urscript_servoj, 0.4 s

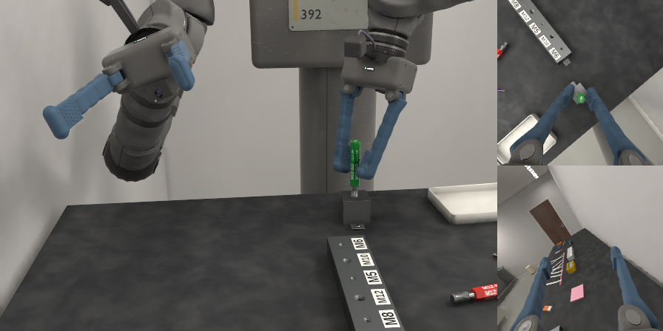R joints 20 21 -13 129 16 -73 -113, 637 -241 271, 100 0 -7, -2 -94 -34, 124. L joints 103 24 -113 141 -142 78 62, 347 9 87, 30 -25 -92, -66 -75 -1, 25. Camera 1231 -57 421, -93 -9 -35, -8 100 -4
servoj([0.3497, 0.3717, -0.2260, 2.2577, 0.2859, -1.2674, -1.9801]) # right
rq_move(0) # right
servoj([1.8051, 0.4250, -1.9679, 2.4692, -2.4852, 1.3593, 1.0823]) # left
rq_move(203) # left

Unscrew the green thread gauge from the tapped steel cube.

servoj([0.3504, 0.3696, -0.2267, 2.2571, 0.2835, -1.2695, -1.9794]) # right
servoj([1.9267, 0.5475, -2.1145, 2.3047, -1.8093, 0.8070, -0.1444]) # left
